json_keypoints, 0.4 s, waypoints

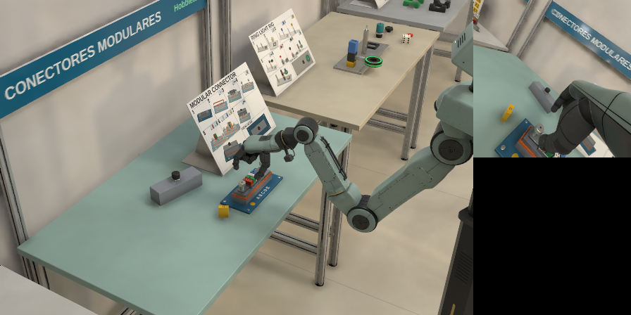R 603 350 138, 25 19 -95, 76 57 31, 36, tips 20 18 149, 19 94 150, 8 52 90, -13 48 79. Base. Camera -816 1360 1335, 69 -47 -55, -57 -82 -1
{"arm": {"points": [573.1, 327.4, 252.0, 581.6, 334.2, 129.3, 624.1, 366.2, 146.7], "thumb": [19.7, 18.0, 148.7], "index": [19.4, 93.8, 150.3], "middle": [8.1, 52.3, 89.5], "ring": [-13.4, 48.0, 79.5]}, "base": [0.0, 0.0, 0.000]}

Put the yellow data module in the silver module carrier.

{"arm": {"points": [562.0, 440.0, 231.7, 566.7, 417.5, 110.6, 601.8, 460.4, 116.9], "thumb": [19.8, 18.8, 148.7], "index": [19.4, 94.0, 150.3], "middle": [8.1, 52.3, 89.7], "ring": [-13.5, 48.1, 79.7]}}
